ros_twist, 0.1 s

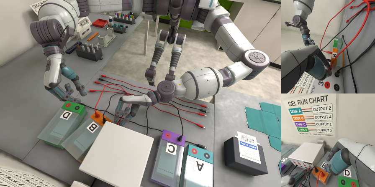R 954 -213 210, 0 57 -82, 100 -1 0, 5, tips 21 40 153, 24 76 155, 9 54 92. L 939 -58 76, 82 -21 -54, -5 90 -42, 0, tips 20 -45 153, 26 -70 155, 9 -56 78. Base. Camera 1173 101 632, -60 -17 -78, -33 94 4

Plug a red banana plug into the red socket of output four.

right_twist: {linear: {x: 0.000, y: 0.000, z: 0.000}, angular: {x: 0.00, y: 0.00, z: 0.00}}
right_gripper: {position: 0.005}
right_thumb: {thumb_x: 0.000, thumb_y: 0.000, thumb_z: 0.000}
right_index: {index_x: 0.000, index_y: 0.000, index_z: 0.000}
right_middle: {middle_x: 0.000, middle_y: 0.000, middle_z: 0.000}
left_twist: {linear: {x: 0.004, y: 0.001, z: 0.001}, angular: {x: 0.00, y: 0.00, z: 0.00}}
left_gripper: {position: 0.000}
left_thumb: {thumb_x: 0.000, thumb_y: 0.000, thumb_z: 0.000}
left_index: {index_x: 0.000, index_y: 0.000, index_z: 0.000}
left_middle: {middle_x: 0.000, middle_y: 0.000, middle_z: 0.000}
cmd_vel: {linear: {x: 0.000, y: 0.000}, angular: {z: 0.00}}
